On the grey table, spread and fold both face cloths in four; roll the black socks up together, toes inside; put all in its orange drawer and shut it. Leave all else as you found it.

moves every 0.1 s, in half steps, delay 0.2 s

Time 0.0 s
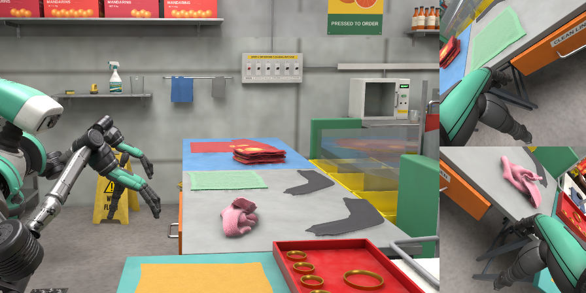C510 R445596540500600500598500521096t515488623i521606624m504606625r487607622l472604602e400590463 L422601666500600501402500478096t515512623i521394624m504394625r488393622l472396602e335598697

hold
R498494500 L500494500
R498484500e494482497 L498484500e496484500
R498470500500500498500e486464495 L496470500500500498500e492470497
R496458500e480448494 L496458500e488456495
R496454500e480444496 L496454498e491450493
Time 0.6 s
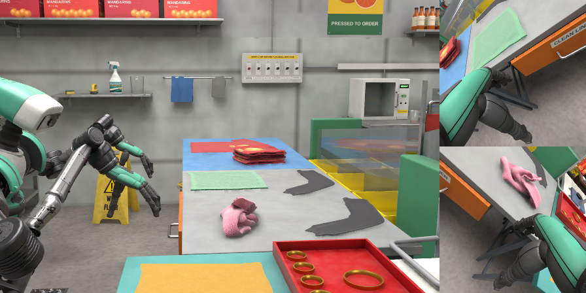C510 R445593540500600500598500521096t515488623i521606624m504606625r487607622l472604602e400586463 L421598666501600501402501478096t515512623i521394624m504394625r488393622l472396602e335595697

R498446500e482438498 L500444498e493444493
R500442500500500500500e484438499 L500442500e497446492
R500446500e484440499 L500446500500500498500e495450492
R500454500e484446499 L500454500e493452491
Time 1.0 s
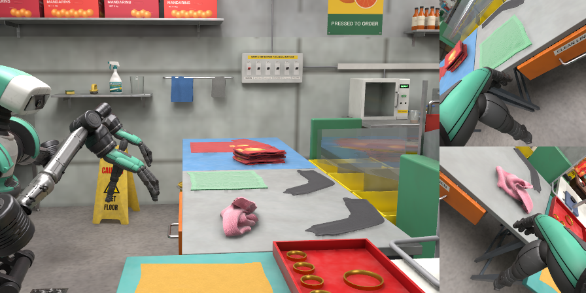C510 R444581540501600500598499521096t515488623i521606624m504606625r487607622l472604602e396574463 L421586666501600501402501478096t515512623i521394624m504394625r488393622l472396602e334583695

R500458500e484448499 L500458500e493454491
R500458500e484450499 L500456500e495454492
R500460500500500498500e484450499 L500460500e493454491
R500458500e484450499 L500460500e495454492
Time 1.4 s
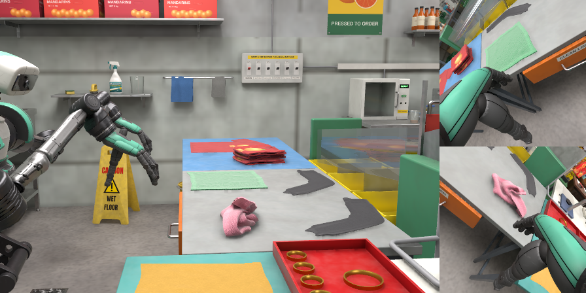C510 R444572540501600500598499521096t515488623i521606624m504606625r487607622l472604602e393562463 L421576666502600501402502478096t515512623i521394624m504394625r488393622l472396602e332574693

R498458500e486450501 L500458498e495456492
R500456500e488450501 L500456500500500500500e497454492
R500462500e488452501 L500460500e495456492
R500464500e488452501 L500462500e495458492
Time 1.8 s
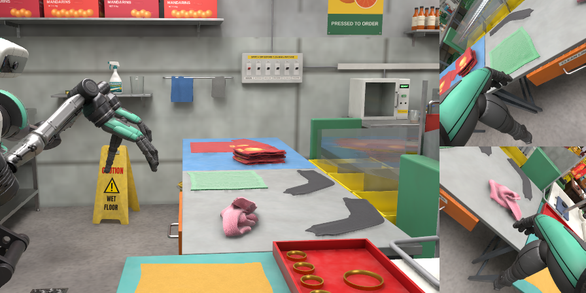C510 R444564540501600500598499521096t515488623i521606624m504606625r487607622l472604602e391554463 L421568666502600501402502478096t515512623i521394624m504394625r488393622l472396602e331566692

R500460500e490452501 L500460500e497458492
R500460500500500502500e492454501 L500462500e497460492
R500462500e492454503 L500462500e499460492
R502462500e492454501 L500462500500500502500e499460492
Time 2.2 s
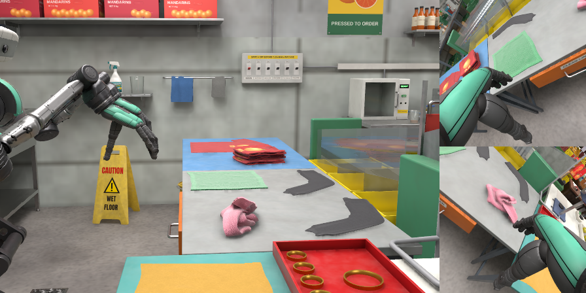C510 R444554540501600500598499521096t515488623i521606624m504606625r487607622l472604602e388542463 L421559666502600501402502478096t515512623i521394624m504394625r488393622l472396602e330555690

R500464500e490456501 L500464500e499460492
R500466500e490458501 L500468500e497462492
R500474500e490458499 L502474500e493466491
R502482500e492468499 L502482500e495476492
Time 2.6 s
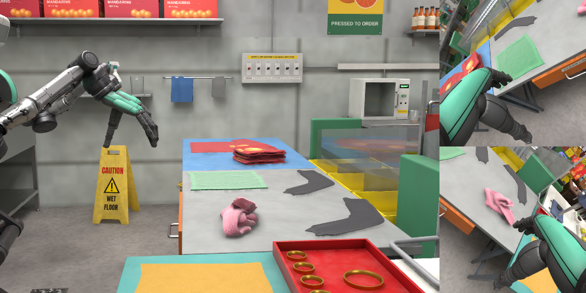C510 R444548540500600500598500521096t515488623i521606624m504606625r487607622l472604602e387534464 L421553666500600501402501478096t515512623i521394624m504394625r488393622l472396602e330549689

R502492500500500500500e496484500
hold
hold
R500496500500500500500 L500496500500500500500
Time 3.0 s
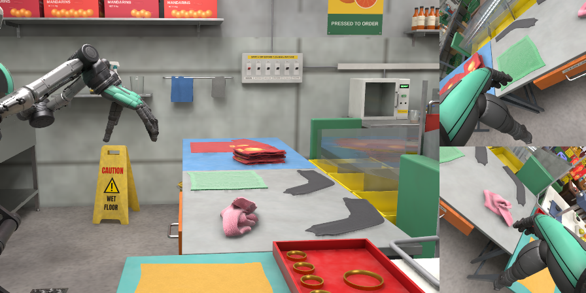C510 R445545540500600500598500521096t515488623i521606624m504606625r487607622l472604602e385528464 L421550666500600501402501478096t515512623i521394624m504394625r488393622l472396602e329544687

hold
L498496496t500498501i500502501m500502500r500502500l500501501
L502500478500508500500t500493501i500507501m500508500r500508500l500505503
L504502454500518500500t500489501i500511501m500512500r500512500l500508504
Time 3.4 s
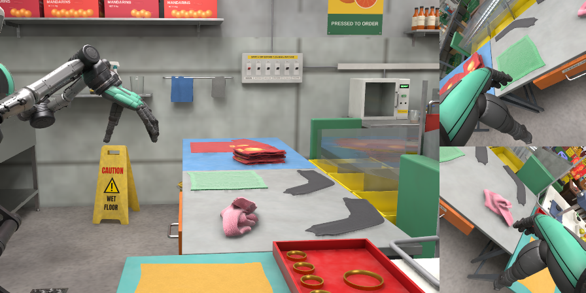C510 R445545540500600500598500521096t515488623i521606624m504606625r487607622l472604602e385528464 L421550666500600501402500478096t515512623i521395624m504394625r488394622l472396602e329544687

L506506428500526500500t500488500i500513500m500512500r500512500l500508504
R500498498 L508506410500532500500t500488500i500511500m500512500r500512500l501508504
L507508402500536500500t500488500i500512500m500512500r500512500l501507503
L507508402500536500500t500486500i500512500m500512500r500512500l501510502
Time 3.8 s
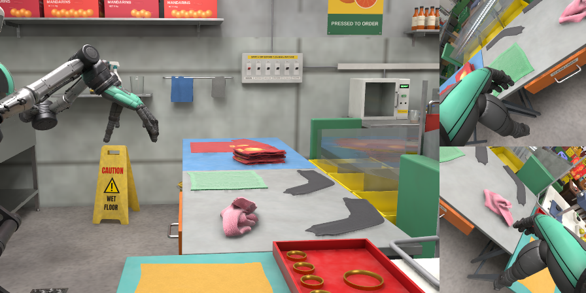C510 R445545540500600500598500521096t515488623i521606624m504606625r487607622l472604602e385528464 L423551655500600501400500492077t515500624i521408625m504407625r488406622l472404607e332546685

L507510402498536500500t500498500i500502500m500504500r500506500l500508501
L509508402498536500500t500490500i500504500m500502500r500505500l499508500
L509508402498536500500t499500500m500502500r500501500l499500500
L509508402500536500500t500496500i500505500m500505500r500504500l500504500
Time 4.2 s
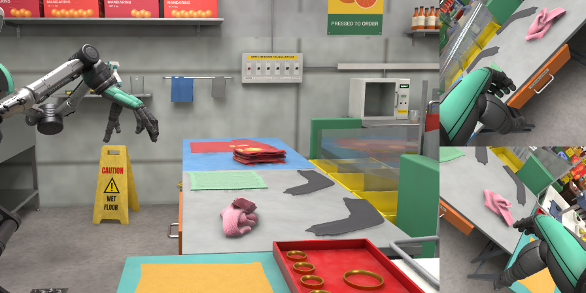C510 R445545540500600500598500521096t515488623i521606624m504606625r487607622l472604602e385528464 L425554631500600501402500522056t515488624i521418626m504417625r488419622l473417609e343550678

L507510402500536500500t500498500i500504500m500505500
L506508404498534500500t501486498i500507499m500503499
L506508414498530500500t500499500i500501500m500501500l500501500
L505506426498526498500
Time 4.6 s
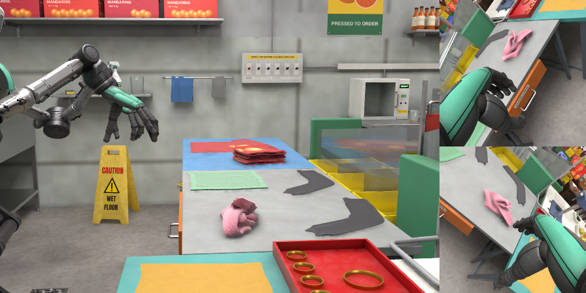C510 R445545540500600500598500521096t515488623i521606624m504606625r487607622l472604602e385528464 L426556611499600501411499546044t515482624i521424625m504423625r488422622l473420609e352552670

L505504444498522498500
L504502460500516500500t500502500
L502500478500508500500
hold
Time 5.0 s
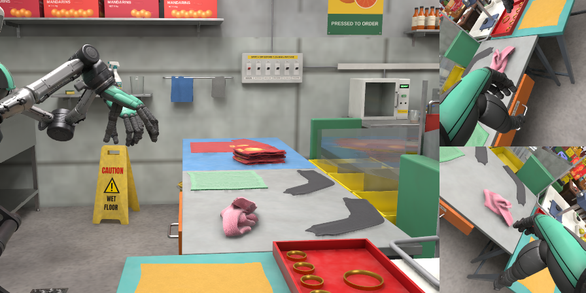C510 R445545540500600500598500521096t515488623i521606624m504606625r487607622l472604602e385528464 L428557599500600500419500559045t515483624i521423625m504423625r488422622l473420609e357553664

hold
hold
hold
hold
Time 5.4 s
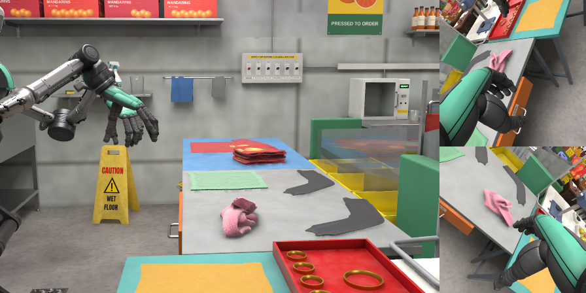C510 R445545540500600500598500521096t515488623i521606624m504606625r487607622l472604602e385528464 L428557597500600500421500561045t515483624i521423626m504423625r488422622l473420609e359553663

R500500502502500500500
R495502508506500503500
R490504517511502507500
R486508527519502512500e496498496
R479508536529502517500e493498493
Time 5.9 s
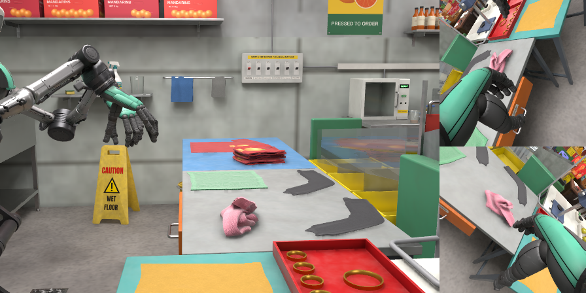C510 R444545541498600504598501521096t515488623i521606624m504606625r487607622l472604602e385529464 L428557597500600500421500561045t515483624i521423626m504423625r488422622l473420609e358553663

R472506542536504521500e491502491
R465504551542506526500e491504491
R461500557549510532500e489504491
R457490560555514541500e487504489
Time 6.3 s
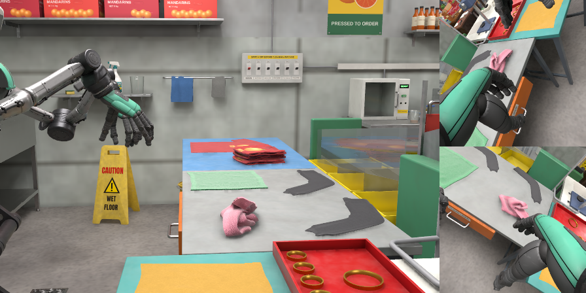C510 R438547551484595528597511519096t515488623i521606624m504606625r487607622l472604602e384529462 L428557597500600500421500561045t515483624i521423626m504423625r488422622l473420609e358553663

R454480562560518547500e487504489
R454468562565522556500e485506489
R459454559568526566500e483502486
R470438550570530574500e483500486
